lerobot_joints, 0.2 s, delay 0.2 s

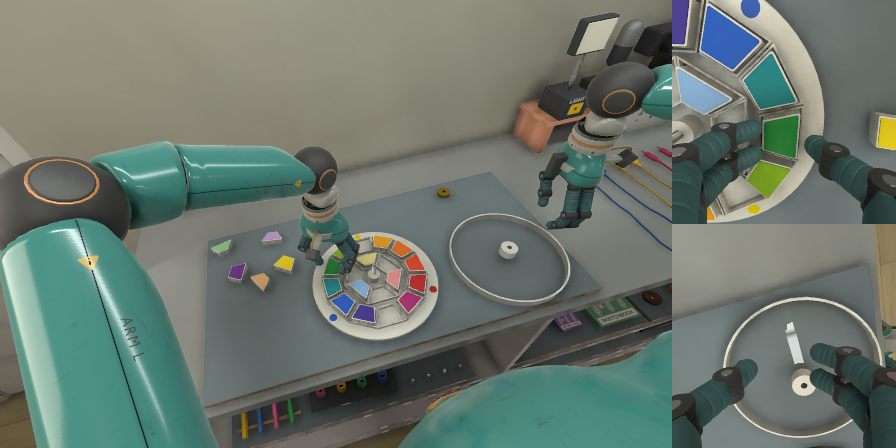R joints 96 113 -62 126 108 -85 -122, 385 -378 119, 0 0 -100, -94 34 0, 42, tips 0 -30 146, 12 29 147, -12 29 147. L joints 142 45 -114 98 -64 62 122, 500 40 59, 0 0 -100, 61 79 0, 33, tips 0 25 145, 12 -25 147, -12 -25 146. Torso joints 360. Base. Camera 117 127 591, 65 -19 -73, -37 -93 -9
{"right_j1.pos": 95.8, "right_j2.pos": 113.0, "right_j3.pos": -61.7, "right_j4.pos": 125.7, "right_j5.pos": 107.7, "right_j6.pos": -84.8, "right_j7.pos": -121.5, "right_grip.pos": 33, "right_thumb_x.pos": 0.0, "right_thumb_y.pos": -30.0, "right_thumb_z.pos": 145.8, "right_index_x.pos": 11.5, "right_index_y.pos": 28.7, "right_index_z.pos": 146.6, "right_middle_x.pos": -11.5, "right_middle_y.pos": 28.5, "right_middle_z.pos": 147.1, "left_j1.pos": 142.2, "left_j2.pos": 44.8, "left_j3.pos": -113.5, "left_j4.pos": 98.0, "left_j5.pos": -63.9, "left_j6.pos": 61.9, "left_j7.pos": 122.2, "left_grip.pos": 26, "left_thumb_x.pos": 0.0, "left_thumb_y.pos": 25.2, "left_thumb_z.pos": 145.4, "left_index_x.pos": 11.5, "left_index_y.pos": -25.4, "left_index_z.pos": 146.5, "left_middle_x.pos": -11.5, "left_middle_y.pos": -25.1, "left_middle_z.pos": 146.5, "t1.pos": 359.9, "forward.pos": 0.0, "left.pos": 0.0, "turn_left.pos": 0.0}

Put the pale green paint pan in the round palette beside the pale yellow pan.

{"right_j1.pos": 95.8, "right_j2.pos": 113.0, "right_j3.pos": -61.7, "right_j4.pos": 125.7, "right_j5.pos": 107.7, "right_j6.pos": -84.8, "right_j7.pos": -121.5, "right_grip.pos": 33, "right_thumb_x.pos": 0.0, "right_thumb_y.pos": -29.5, "right_thumb_z.pos": 145.8, "right_index_x.pos": 11.5, "right_index_y.pos": 28.3, "right_index_z.pos": 146.6, "right_middle_x.pos": -11.5, "right_middle_y.pos": 28.6, "right_middle_z.pos": 147.0, "left_j1.pos": 138.2, "left_j2.pos": 51.5, "left_j3.pos": -111.8, "left_j4.pos": 91.6, "left_j5.pos": -64.9, "left_j6.pos": 66.8, "left_j7.pos": 98.0, "left_grip.pos": 28, "left_thumb_x.pos": 0.0, "left_thumb_y.pos": 26.4, "left_thumb_z.pos": 145.4, "left_index_x.pos": 11.5, "left_index_y.pos": -25.0, "left_index_z.pos": 146.4, "left_middle_x.pos": -11.5, "left_middle_y.pos": -25.4, "left_middle_z.pos": 146.4, "t1.pos": 359.9, "forward.pos": -0.2, "left.pos": -0.1, "turn_left.pos": 0.0}
